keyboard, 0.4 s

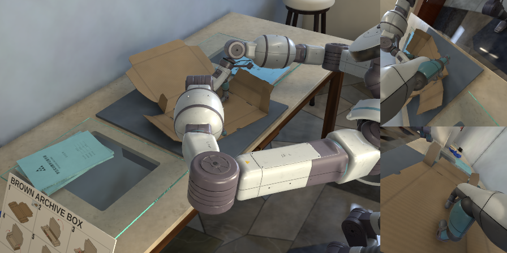R 67 1086 1653, -3 100 -1, -80 -3 -60, 23, tips 24 28 133, 25 88 135, 9 55 93. L -17 981 1307, -46 89 3, -63 -30 -72, 0, tips 84 -118 99, 33 -100 130, 6 -105 137. Base. Camera 1102, -2 59 81, 100 4 0

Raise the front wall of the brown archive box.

R> z2 L> a8 r4 w13
